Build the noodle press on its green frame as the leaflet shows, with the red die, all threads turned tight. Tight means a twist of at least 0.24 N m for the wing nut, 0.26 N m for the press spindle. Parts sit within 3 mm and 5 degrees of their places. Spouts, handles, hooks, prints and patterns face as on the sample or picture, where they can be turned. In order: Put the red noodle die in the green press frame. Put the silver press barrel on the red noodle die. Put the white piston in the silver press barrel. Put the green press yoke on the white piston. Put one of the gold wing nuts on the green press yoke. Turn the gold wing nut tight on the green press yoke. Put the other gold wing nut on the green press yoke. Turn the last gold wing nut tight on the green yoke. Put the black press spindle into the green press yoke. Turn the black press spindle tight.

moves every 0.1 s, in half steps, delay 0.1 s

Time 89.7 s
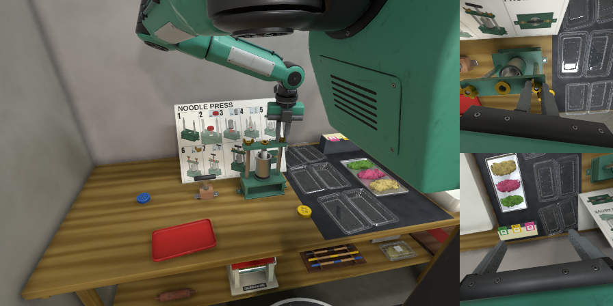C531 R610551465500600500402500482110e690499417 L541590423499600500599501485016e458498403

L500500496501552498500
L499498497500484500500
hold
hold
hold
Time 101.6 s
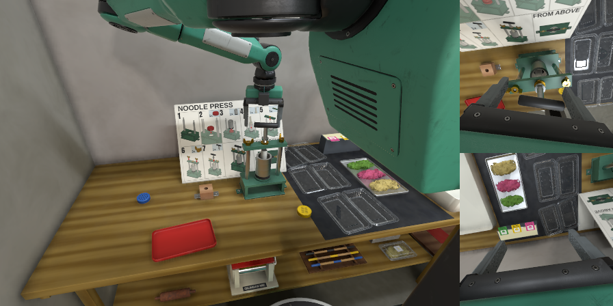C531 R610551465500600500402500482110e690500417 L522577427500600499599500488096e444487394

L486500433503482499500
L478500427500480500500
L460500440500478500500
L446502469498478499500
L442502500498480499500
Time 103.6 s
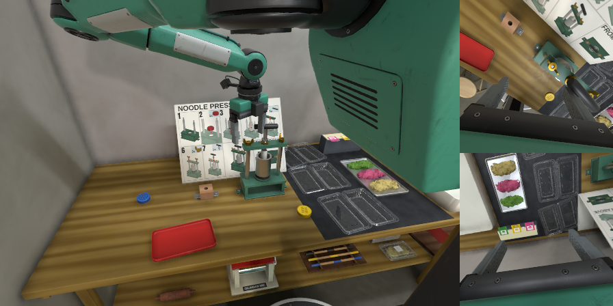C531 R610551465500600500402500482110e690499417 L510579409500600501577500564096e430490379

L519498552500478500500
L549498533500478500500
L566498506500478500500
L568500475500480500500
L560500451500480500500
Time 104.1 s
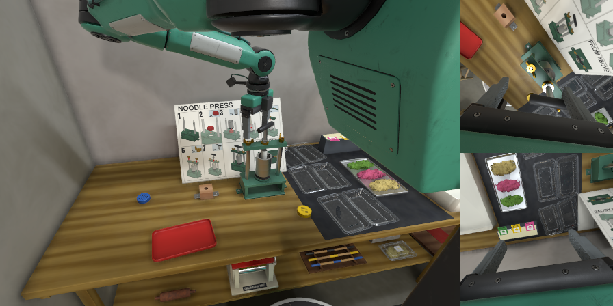C531 R610551465500600500402500482110e690499417 L520579417500600500562500579096e437492387

L536500435501478498500
L507500432501478498500
L474502445500480500500e475504474
L452502465498480499500e461496461
L446500496498478499500e459496457
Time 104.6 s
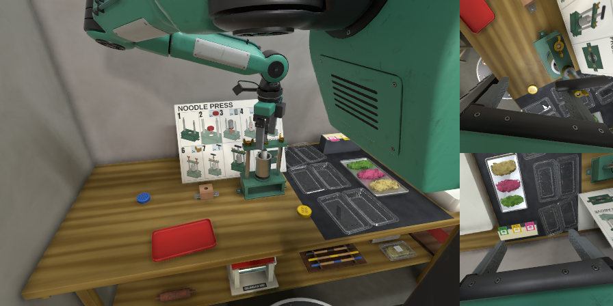C531 R610551465500600500402500482110e690499417 L524579403500600501546500589096e438495387

L451500523500478500500e469496467
L474500545500478500500e491496491
L502498555500478500500e515496519
L534498548500478500500
L560498532500478500500
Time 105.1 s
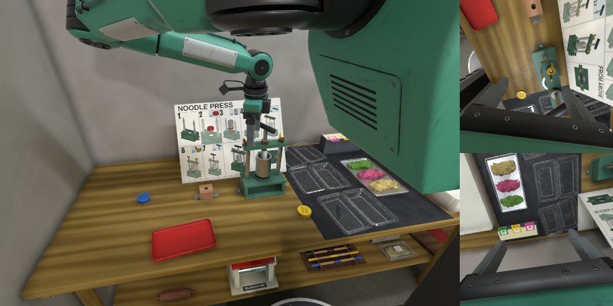C531 R610551465500600500402500482110e690499417 L516579412500600500524500597096e433494383

L573500505500478500500
L571500477500478500500
L554500453501480498500
L528500438501480498500
L493500441501478498500
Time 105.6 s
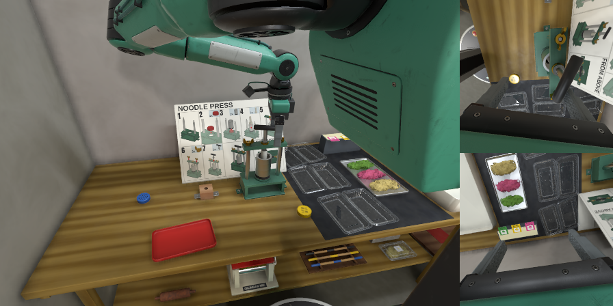C531 R610551465500600500402500482110e690499417 L533580409500600500503500600096e445499393

L465500454500478500500
L448500479500480500500e458492464
L440500500500480500500
L436500500
L436500495500496500500
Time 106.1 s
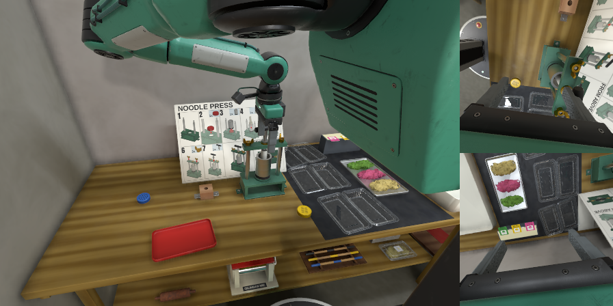C531 R610551465500600500402500482110e690499417 L522580401500600500483500599096e436500385

L452498521
L476498557
L516498577
L549498577500500500460e553500560
L561498557500500500460e559502560
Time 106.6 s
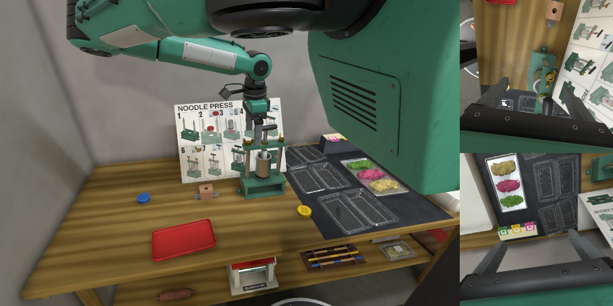C531 R610551465500600500402500482110e690499417 L516580414500600500483500598094e432498381

L557496533500500500467e552506548
L534496512e532506527
L509498500e509498509
Le502502501
L497498496502500501460
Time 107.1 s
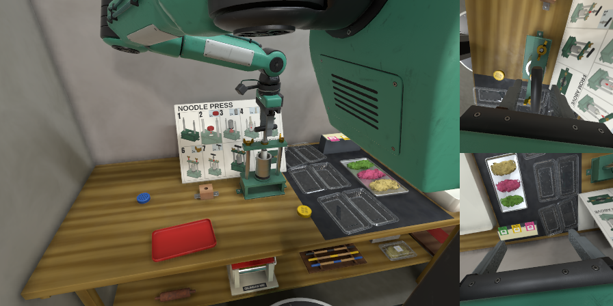C531 R610551465500600500402500482110e690499417 L526580421500600500483500598051e443498391

L499498497502500501460
L501500498500500500471
hold
hold
hold
L499500497500532500500
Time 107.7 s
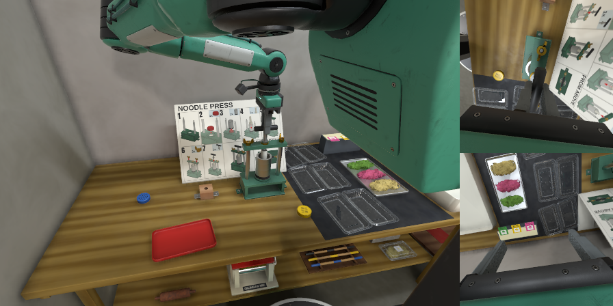C531 R610551465500600500402500482110e690499417 L526580421500600500483500598017e443498391

L499500497500564500500
L499500497500576500500
L499500497502576501500e507484508
L499500497502574501500
L499500497502572501500
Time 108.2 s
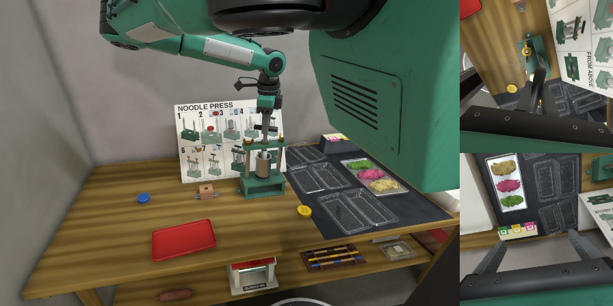C531 R610551465500600500402500482110e690499417 L526580421500600500535500594017e443495392

L499500497502556501500
L499500497502540501500
L499500497502534501500
L499500497502532501500e508490506
L499500497502532501500
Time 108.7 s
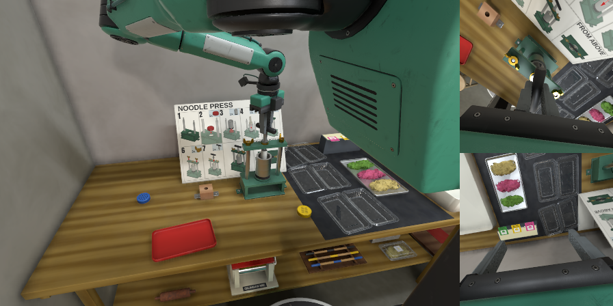C531 R610551465500600500402500482110e690499417 L526580421501600499576500565017e443493393

L499500497502532501500
L499500497502532501500
L499500497504532502500
L499500497504532502500
L499500497501532503500
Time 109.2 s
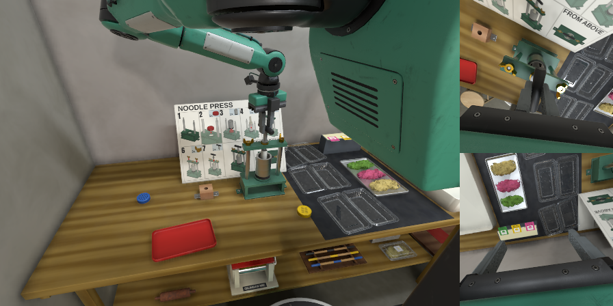C531 R610551465500600500402500482110e690499417 L526580421501600499591500542017e444491394

L499500497501524503500
L499498497500500500500
hold
hold
hold
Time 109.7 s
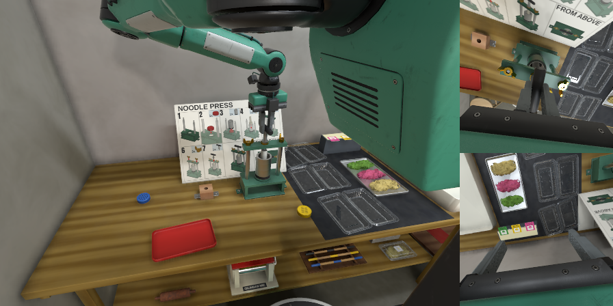C531 R610551465500600500402500482110e690499417 L526580421500600499595500530017e444491394

hold
L499498497500500500540
L499498497500500500540
L501498498500502500537
hold
hold
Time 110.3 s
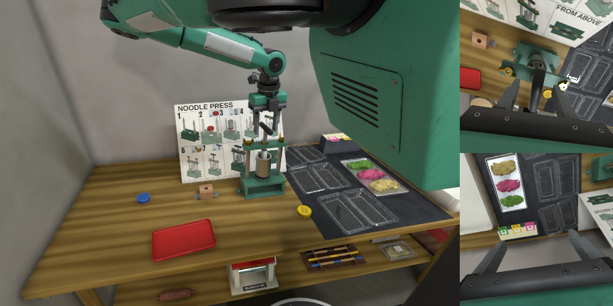C531 R610551465500600500402500482110e690499417 L526580421500600499595500530060e444491394

hold
hold
L499488497
L497472496
L496450489
L494432479
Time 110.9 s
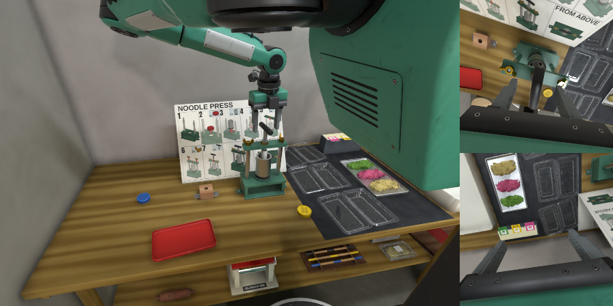C531 R610551465500600500402500482110e690499417 L526577421500600499596500529066e444489394

L490434457
Re496500503 L483452434e470470474
L479470421e468482471
Re496496503 L479482416e468492469
L483492429e475500474
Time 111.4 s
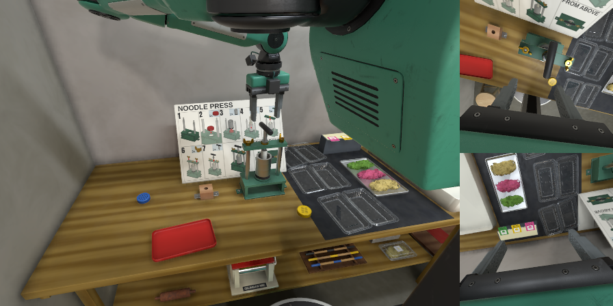C531 R610551465500600500402500482110e690498417 L523563408500600500596500529066e437481387

L488496452e484498483
L494496472e491496491
Le499502497
hold
hold
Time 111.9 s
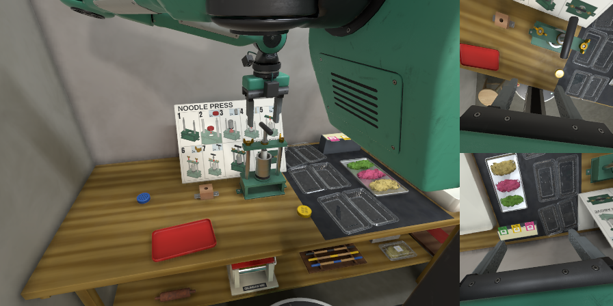C531 R610551465500600500402500482110e690499417 L520561397500600500596500529066e432481383

hold
hold
hold
hold
hold
